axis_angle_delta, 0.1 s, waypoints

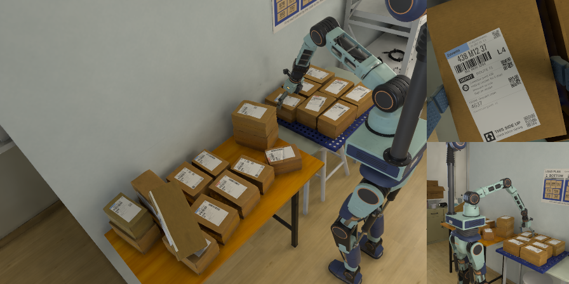R 642 -170 811, 31 -1 -95, 0 -100 1, 138. Base. Camera -333 1048 2027, 60 -41 -68, -67 -72 -16

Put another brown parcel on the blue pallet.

position: 0.0 0.0 0.5; rotation: -1.00 0.04 0.00 2.5
base: 0.0 0.1 0.0
